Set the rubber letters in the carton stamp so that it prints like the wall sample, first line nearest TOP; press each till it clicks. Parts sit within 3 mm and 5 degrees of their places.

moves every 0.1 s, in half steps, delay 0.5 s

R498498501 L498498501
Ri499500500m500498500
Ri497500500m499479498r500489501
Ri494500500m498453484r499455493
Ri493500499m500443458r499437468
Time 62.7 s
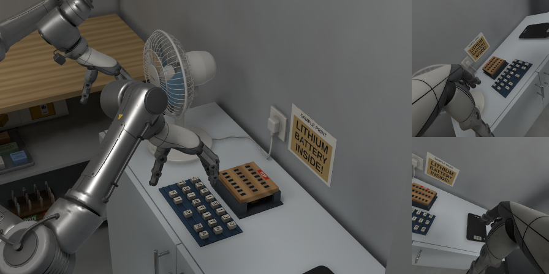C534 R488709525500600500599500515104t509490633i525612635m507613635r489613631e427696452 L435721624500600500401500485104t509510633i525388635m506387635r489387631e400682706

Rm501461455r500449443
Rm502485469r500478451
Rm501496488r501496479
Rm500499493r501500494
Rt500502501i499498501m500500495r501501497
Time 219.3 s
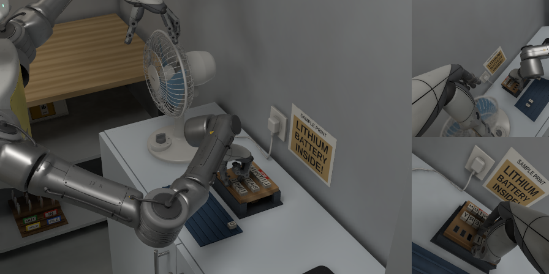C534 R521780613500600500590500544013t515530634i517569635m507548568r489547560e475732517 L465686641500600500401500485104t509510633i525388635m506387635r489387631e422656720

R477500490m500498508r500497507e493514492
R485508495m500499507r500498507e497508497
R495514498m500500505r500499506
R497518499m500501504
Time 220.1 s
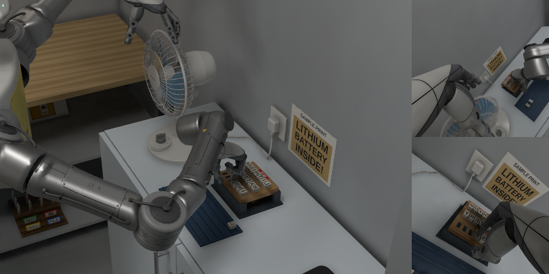C534 R516777611501600500590499544014t515529634i516573636m507546576r489544568e474731514 L465686641500600500401500485104t509510633i525388635m506387635r489387631e422656720

R496502484
R499484468
R503476439i500499500
R504478415m499500501e481488428
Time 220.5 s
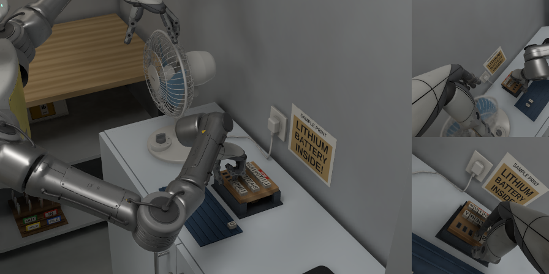C534 R517777612502600501590498543014t515529634i516572635m507547579r489544571e474732514 L465686641500600500401500485104t509510633i525388635m506387635r489387631e422656720

R504500404501498502500e470500420
R506520408e465508424
R504540421500498500500e466512438
R505552440
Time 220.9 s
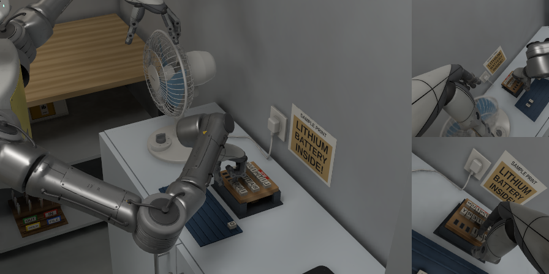C534 R517775605501600500590499543014t515529634i516572636m507547579r489544571e474729508 L466686642499600500401499485104t509510633i525388635m506387635r489387631e422656720

R504550464
R500540483
R496522495
hold
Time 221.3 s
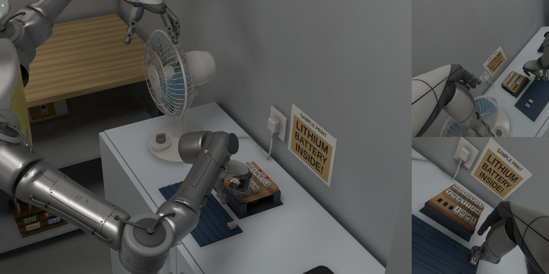C534 R518777588501600500590499544014t515529634i516572636m506546580r489544571e468730495 L465686641500600500401500485104t509510633i525388635m506387635r489387631e422655720

hold
hold
R500508500
R498518501498500501500
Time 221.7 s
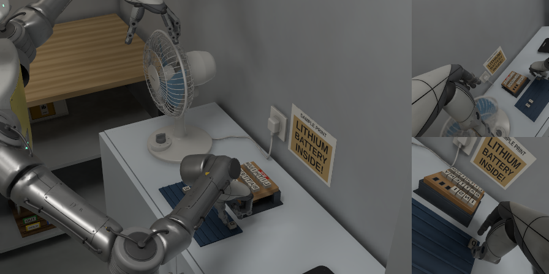C534 R519787581500600500589499545014t515529634i516572636m506546580r489544571e463733488 L465686641500600500401500485104t509510633i525388635m506387635r489387631e422656720

R498518501
R497512499
R497506499
hold
hold
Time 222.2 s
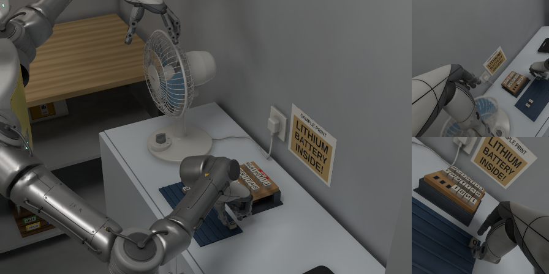C534 R519789581500600500589500545014t515529634i516572636m506546580r489544571e463734489 L465686641500600500401500485104t509510633i525388635m506387635r489387631e422655720

hold
hold
R496500501
hold
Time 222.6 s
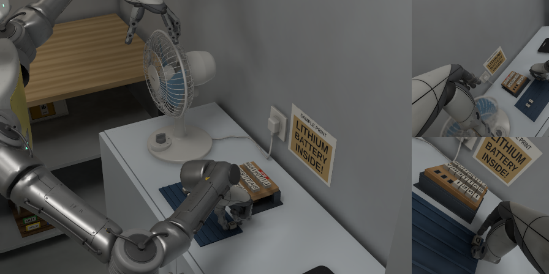C534 R519791581500600499589500545014t515529634i516572636m506546580r489544571e463735489 L465686641500600500401500485104t509510633i525388635m506387635r489387631e422655720

R498498501
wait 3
Rt501503500i500496500
Rt501505500i500495500
Ri500495500
Rt500504500i500494500
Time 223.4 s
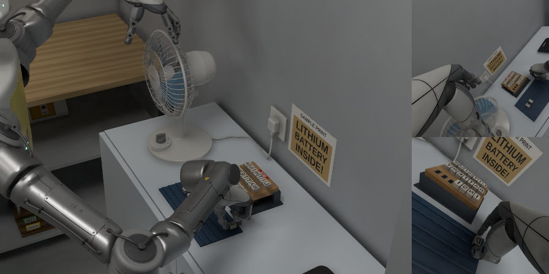C534 R519791581500600500589500545014t515529634i516572636m506546580r489544571e463735489 L465686641500600500401500485104t509510633i525388635m506387635r489387631e422655720

Rt500499500i501494500
Rt500501499i500498499
Rt501509498i501493497m500501499r500500499
Rt502517496i502488496m500500497r500500497
Rt502519494i503484494
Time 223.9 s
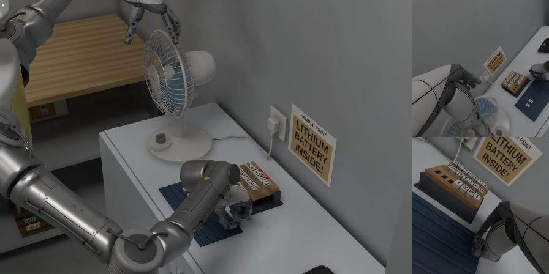C534 R519791581500600500589500545008t516533634i517567636m506546580r489544571e463735489 L465686641500600500401500485104t509510633i525388635m506387635r489387631e422655720

Rt502517494m500500497r500500497
R498486501t501517495i502483494m500500497r500500497
R497462503t502517495m500500497r500500497
R499438513t501517495m500500497r500501497
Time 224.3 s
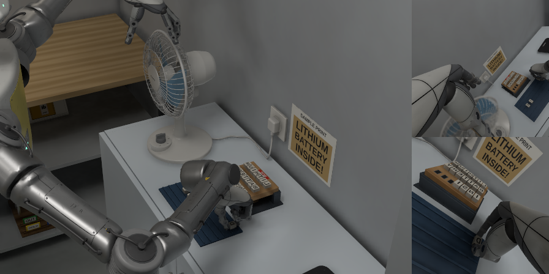C534 R519791581500600500589500545007t516533634i517565635m506547579r489544570e463735489 L465686641500600500401500485104t509510633i525388635m506387635r489387631e422655720

R501422530t502517494m500500497r500501497e524476523
R498426552t502517494m500500497r500501497e531478544
R498440569t502517494m500500497r500501497
R499458584500500500500t502517495m500500497
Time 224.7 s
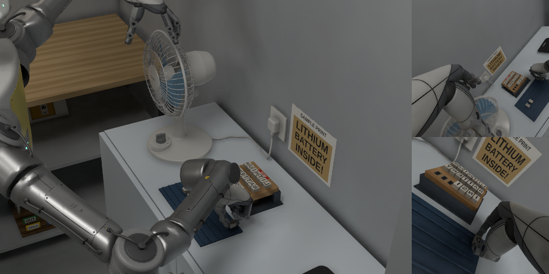C534 R519790581500600500589500545005t516534634i517564635m507547575r489544566e463735489 L465686641500600500401500485104t509510633i525388635m506387635r489387631e422656720

R499480592t502517495m500500497r500501499
R498498591t502517495m500501498r500501499
R499510584t502517495m500501498e517514579
R499518566t502517495
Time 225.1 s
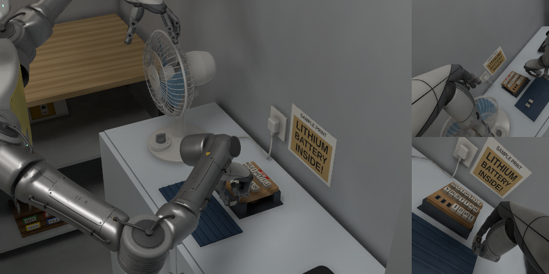C534 R519775590500600500589500545005t516535634i517565635m507547572r489545562e468729493 L465686641500600500401500485104t509510633i525388635m506387635r489387631e422656720

R497522544t502517495
R498516522502498499500t502517495
R498508507t502517495
Rt502517494
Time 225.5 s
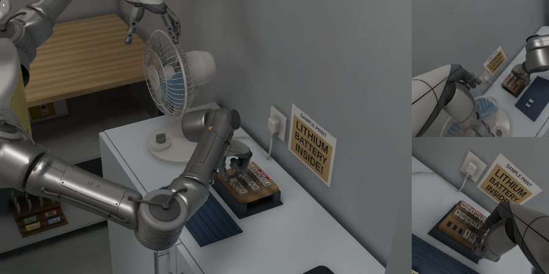C534 R519772611500600500589500545006t516534634i517565635m507548568r489546560e476728515 L465686642500600500401500485104t509510633i525388635m506387635r489387631e422656720

Rt502517494
Rt502517494
Rt502517495
Rt502517495
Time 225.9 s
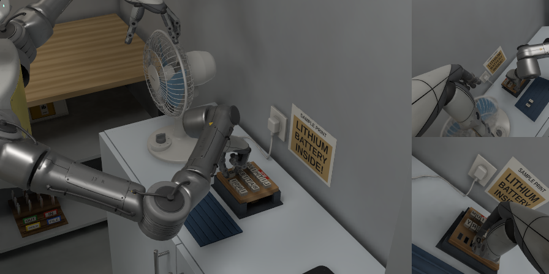C534 R519776618500600500589500546006t516534634i517565635m507548567r489546560e476730521 L465686642500600500401500485104t509510633i525388635m506387635r489387631e422656720

R499498496t502517495
Rt502518495
Rt502518495
Rt502517495
Rt502517494
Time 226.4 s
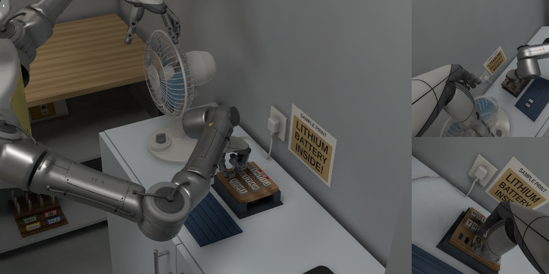C534 R519776618500600500589500546006t516534634i517565635m507548567r489546560e476730521 L465686642500600500401500485104t509510633i525388635m506387635r489387631e422656720

Rt502517494
R497506499500502500500t502517494
R499514498t502517495
R499514498t502517495
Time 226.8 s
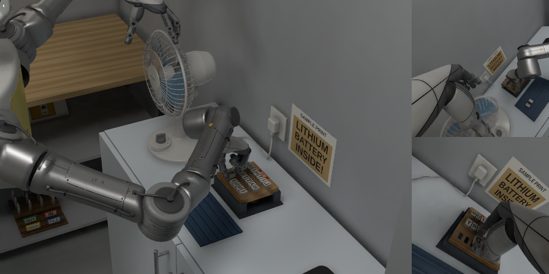C534 R519776618500600500589500546006t516534634i517565635m507548567r489546560e476730520 L465686641500600500401500485104t509510633i525388635m506387635r489387631e422656720

R497510499t502517495
R497506497t502517495
R499504496t502517495
R499502498t502517495
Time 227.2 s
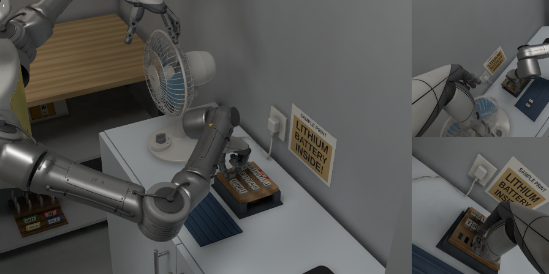C534 R519777618500600500589500545006t516534634i517565635m507548567r489546560e476730520 L465686642500600500401500485104t509510633i525388635m506387635r489387631e422656720

Rt502518494
Rt502518494
Rt502518494
Rt501513496i502488496
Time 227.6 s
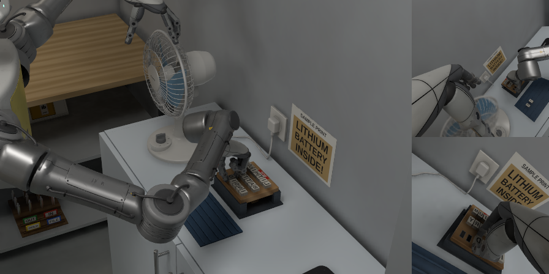C534 R519779617500600500589500545006t516534634i517565635m507548567r489546560e476731520 L465686642500600500401500485104t509510633i525388635m506387635r489387631e422656720

Rt500504499i500496499
Rt500499500i500501500
hold
Ri500501500
Rt500500499i500502500
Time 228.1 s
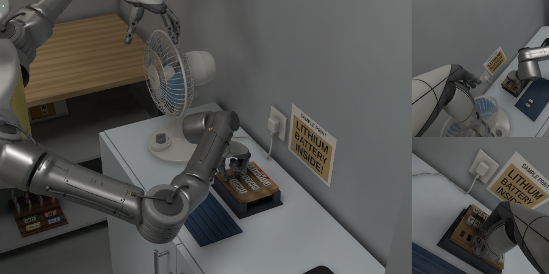C534 R519780617500600500589500545006t516534634i517565635m507548567r489546560e476732520 L465686641500600500401500485104t509510633i525388635m506387635r489387631e422656720

Rt500498500i500504500
Rt499496500i499507500m500499503r500499503
Ri499508500m500499505r500499506
Rt500499500i499508501m500499509r500499507
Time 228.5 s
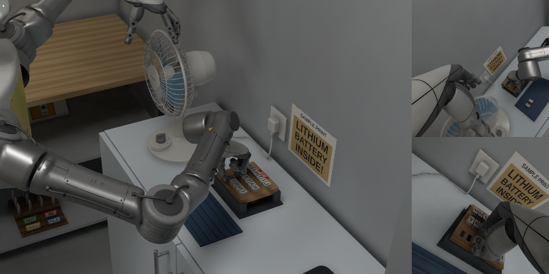C534 R519780617500600500589500545009t515532634i517566635m507548567r489546560e476732520 L465686641500600500401500485104t509510633i525388635m506387635r489387631e422656720

R499496498i499509501r500499506
R500486500m500500503r500499505
R500476500i498509501m500500502r500499504
R492478495m500500502r500499502
R479484491i499505501m500500502
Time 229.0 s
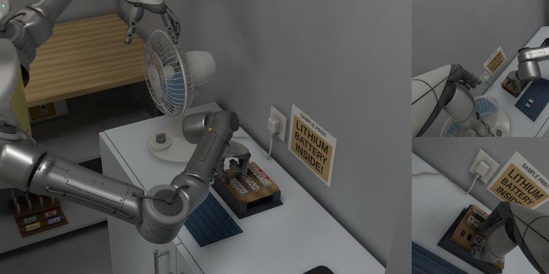C534 R519780617500600500589500545014t515528634i517569634m507547573r489545566e476732520 L465686641500600500401500485104t509510633i525388635m506387635r489387631e422656720

R474492486i500497500m500500502e495506487
R476498488i501494500m500500502e494510489
R485508493
R495514498
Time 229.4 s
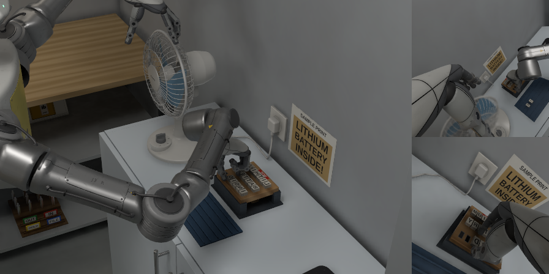C534 R519777617500600500589500545017t515529634i516577635m507547578r489544571e476730520 L465686642500600500401500485104t509510633i525388635m506387635r489387631e422656720

R497518499
R497522497i500499500
R497522497
hold
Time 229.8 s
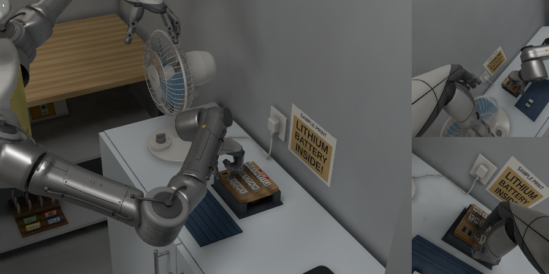C534 R515776615500600500589500545016t515529634i516574636m507547579r489543571e475731517 L465686641500600500401500485104t509510633i525388635m506387635r489387631e422656720

R497520497497500503500
Ri500499501
R492516497
R480502499
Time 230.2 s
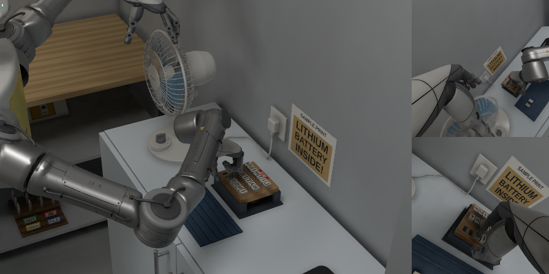C534 R515777615501600501589498545015t515529634i516573635m507547580r489543571e475732517 L465686641500600500401500485104t509510633i525388635m506387635r489387631e422656720

R464488501
R435492510
R411504514e493520511
R405526515i500500499e488536513
R412542512e486540514
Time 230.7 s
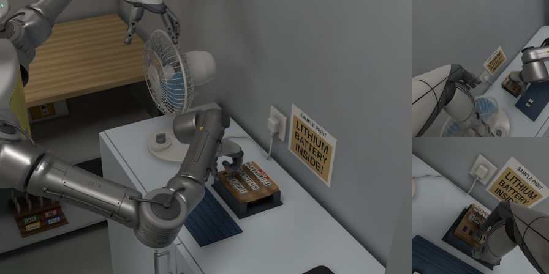C534 R514777615502600501589498545015t515529634i516574636m507547580r489543571e475732517 L465686641500600500401500485104t509510633i525388635m506387635r489387631e422656720

R437546509
R461542504
R481524501
R492506501500498500500
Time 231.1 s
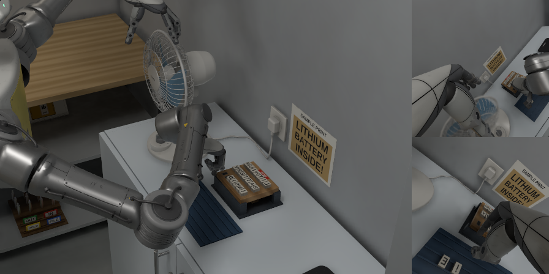C534 R500778617500600500589499545014t515529634i516572636m507547580r489543571e474733518 L465686642500600500401500485104t509510633i525388635m506387635r489387631e422656720

hold
hold
R499510498
R499520498
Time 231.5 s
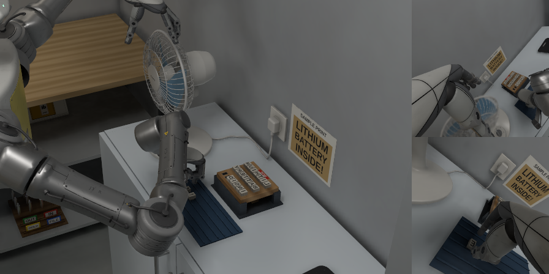C534 R488787619500600500589500545014t515529634i516572635m507547580r489543571e472740520 L465686642500600500401500485104t509510633i525388635m506387635r489387631e422656720

R499520498
R499512498
R499506498
hold
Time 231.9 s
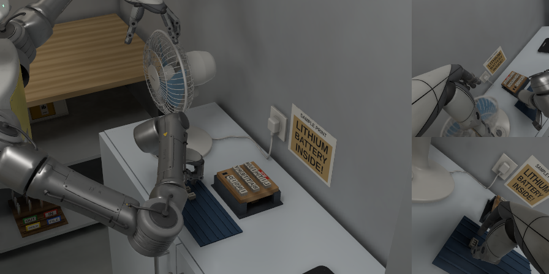C534 R488788619500600500589500545014t515529634i516572635m507547580r489543571e471741520 L465686642500600500401500485104t509510633i525388635m506387635r489387631e422656720

hold
hold
Rt500503500i500498500
Rt501504500i500496500
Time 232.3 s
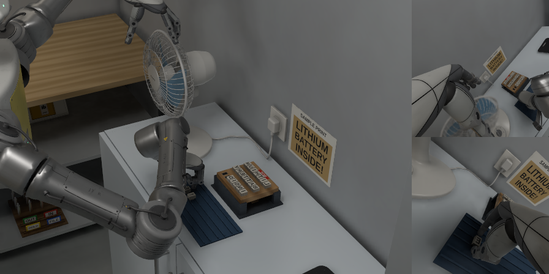C534 R488791619500600500589500545014t515529634i516572635m507547580r489543571e471743520 L465686642500600500401500485104t509510633i525388635m506387635r489387631e422656720

Rt501504500
Rt500504500i500496500
Ri500496500
Rt500498500i501496500
Rt500503499i500498499
Rt501510497i501493497m500500498r500500498
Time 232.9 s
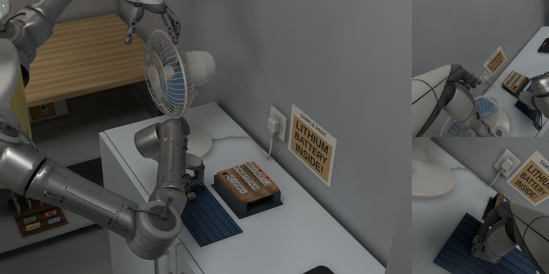C534 R488791619500600500589500545009t516532634i516569635m507547580r489543571e470743520 L465686642500600500401500485104t509510633i525388635m506387635r489387631e422656720

Rt502518495i502488496m500500496r500500497
Rt502518495i503486495r500500497
R499486498t501516495i502486495m500500497r500500497
R506464500t501515495i502485495m500500497r500500497e507486502
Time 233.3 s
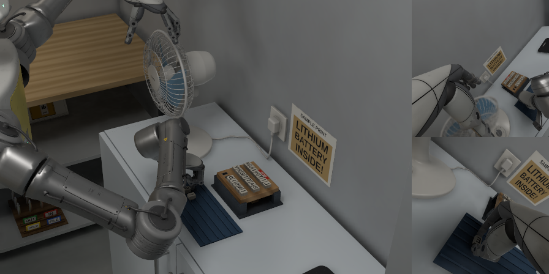C534 R488791619500600500589500545009t515532634i517566635m507547580r489543571e470743520 L465686642500600500401500485104t509510633i525388635m506387635r489387631e422656720

R522446500t501515495m500500497r500500497e512474504
R541436502t501515495m500500497r500501497e519462506
R563440502t501515495m500500497r500501497e520458507
R579452504t501515495m500500497r500501497e516464509
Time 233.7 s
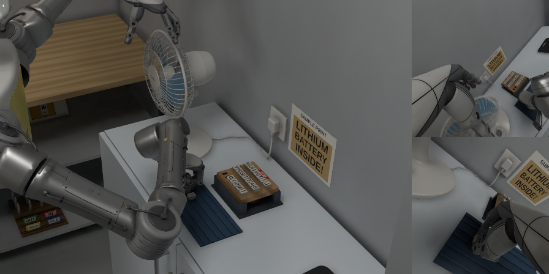C534 R488790619500600500589500545005t516535634i517566635m507547576r489543567e471742520 L465686641500600500401500485104t509510633i525388635m506387635r489387631e422656720

R582466503t501515495m500500497e512472510
R580482502t501515495m500501497r500501498e509482512
R567496502t501515495
R548510501t501515495r500502499
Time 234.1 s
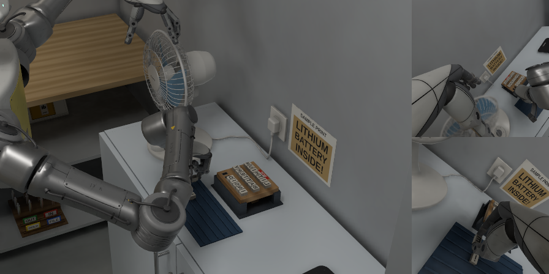C534 R495780620500600500589500545005t516535634i517566635m507547573r489544564e473737520 L465686642500600500401500485104t509510633i525388635m506387635r489387631e422656720

R525512499t501515495
R508506499t501515495
Rt501515495
Rt501515495
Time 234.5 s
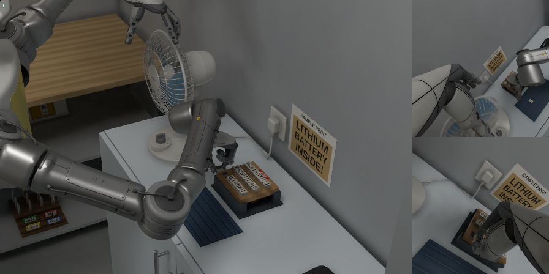C534 R514774621499600499589501545005t516535634i517566635m507548568r489545561e476730523 L465686642500600500401500485104t509510633i525388635m506387635r489387631e422656720

Rt501515495
R497504499t501515495
R497510499500502500500t501515495
R497514499t501515495
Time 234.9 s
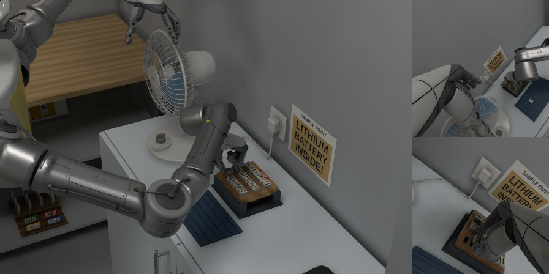C534 R518776621500600500589500545006t516535634i517566635m507548568r489547560e476730524 L465686641500600500401500485104t509510633i525388635m506387635r489387631e422656720

R497512499t501515495
R497510499t501515495
R497506499t501515495
Rt501515495
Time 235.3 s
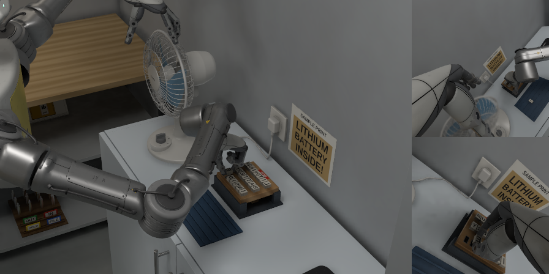C534 R518777621500600500589500545006t516535634i517566635m507548568r489547560e476730524 L465686642500600500401500485104t509510633i525388635m506387635r489387631e422656720

R499500498t502516495
Rt502516495
Rt502516495
Rt502516495
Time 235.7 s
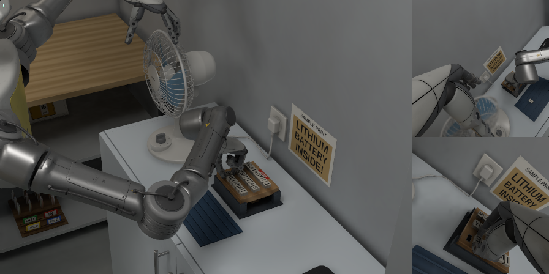C534 R517780621500600500589500545006t516535634i517566635m507548568r489547560e476732524 L465686642500600500401500485104t509510633i525388635m506387635r489387631e422656720

Rt501508498i501493498
Rt500501500i500500501
Rt500499500i500501500
hold
Rt500500499i500501499
Rt500500499i500502500
Rt500498499i500504500
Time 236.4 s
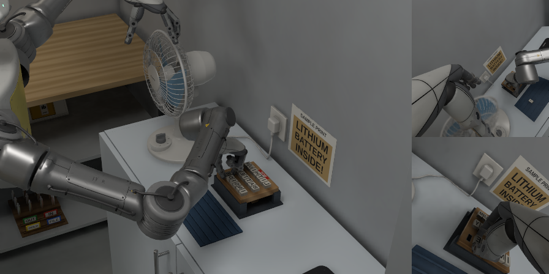C534 R517780621500600500589500545007t516534634i517566635m507548568r489547560e476732524 L465686642500600500401500485104t509510633i525388635m506387635r489387631e422656720

Rt500498500
R497494499i500504501
R497482499i499504501
R494476496t500501500i499504501
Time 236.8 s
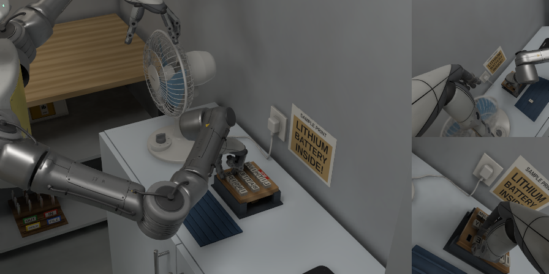C534 R518780621500600500589500545009t516532634i517566635m507548568r489547560e476732524 L465686642500600500401500485104t509510633i525388635m506387635r489387631e422656720

R484480491t500501500i499501500m500499502r500499502
R477488490t500500501m500499506r500498506
R474496488t500499501m500500506r500497507
R479504491m499500508r500498507
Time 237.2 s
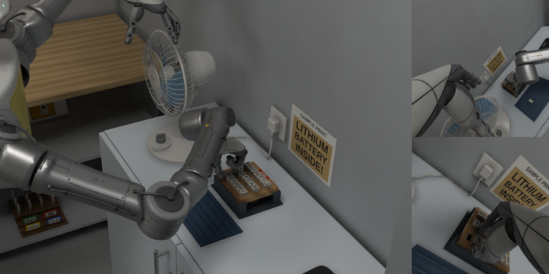C534 R517779621500600500590500545013t515530633i517569635m507548568r489547560e476731524 L465686641500600500401500485104t509510633i525388635m506387635r489387631e422656720

R490512495t500499500r500499505e493516498
R497516499i500501500m500499504
R497520499m500500502
R497522497i500501501
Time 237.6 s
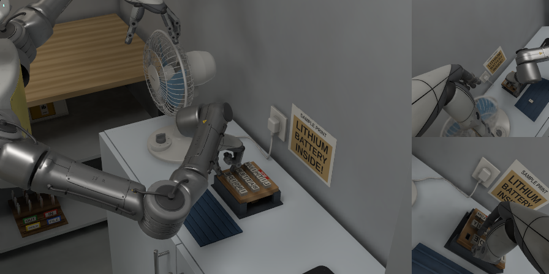C534 R514776620500600500590500545013t515530634i516572635m507547572r489545564e476730521 L465686642500600500401500485104t509510633i525388635m506387635r489387631e422656720

R497520497
hold
Ri500502502
hold
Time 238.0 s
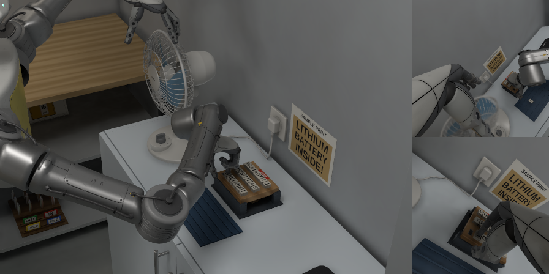C534 R513777619501600501589499545013t515529634i516571635m507547578r489543570e475732521 L465686641500600500401500485104t509510633i525388635m506387635r489387631e422655720

R490512495
R480496493i500503501
R460492485
R437500479
R424516473i500499499e486524473
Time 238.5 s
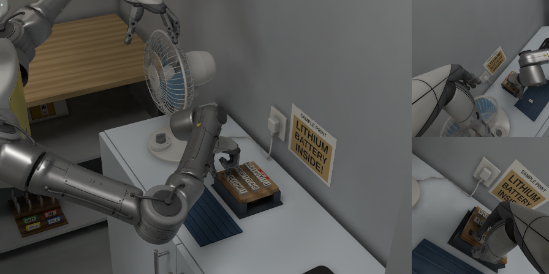C534 R513777619502600501589498545013t515529634i516570635m507547579r489544571e475732521 L465686641500600500401500485104t509510633i525388635m506387635r489387631e422656720

R424536473i500498499r500500501e480536475
R439544480m500500501e480536482
R461542487
R478532493
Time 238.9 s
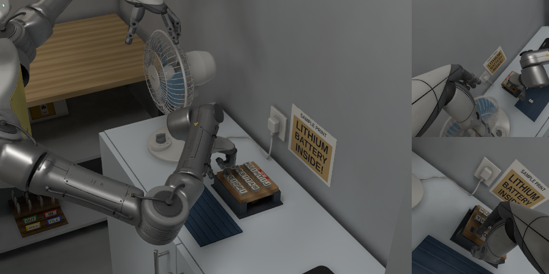C534 R509777618501600500590499545015t515529634i516574636m507547580r489544571e475732519 L466686642499600500401499485104t509510633i525388635m506387635r489387631e422656720

hold
hold
hold
R497510499
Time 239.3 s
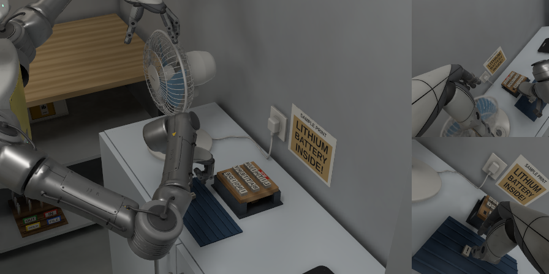C534 R494783613501600500590499545014t515529634i517572635m507547580r489543571e471738513 L465685641500600500401500485104t509510633i525388635m506387635r489387631e422656720

R497520499
R497520499
R498512501
R497506499
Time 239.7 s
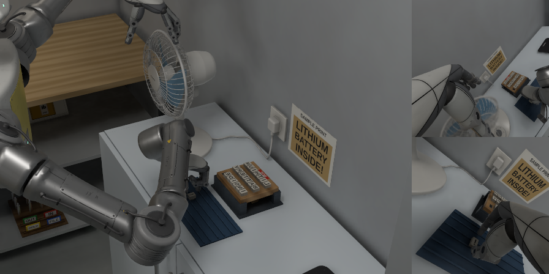C534 R491787612500600500590500545014t515529634i517572635m507547580r489544571e470740513 L465686642500600500401500485104t509510633i525388635m506387635r489387631e422656720

hold
hold
hold
Rt501503500i500497500
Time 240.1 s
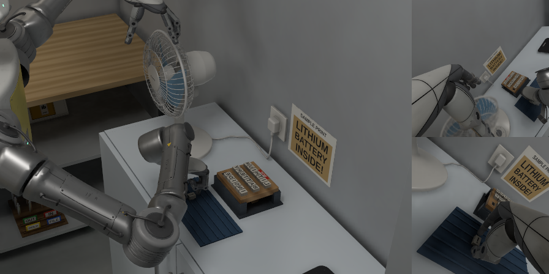C534 R491791612500600500590500545014t515529634i517572635m507547580r489544571e469742513 L465686641500600500401500485104t509510633i525388635m506387635r489387631e422656720

Rt501505500i500496500
Ri500495500
Rt501504500i500495500
Rt500504500i500495500
Rt500503499i500496499
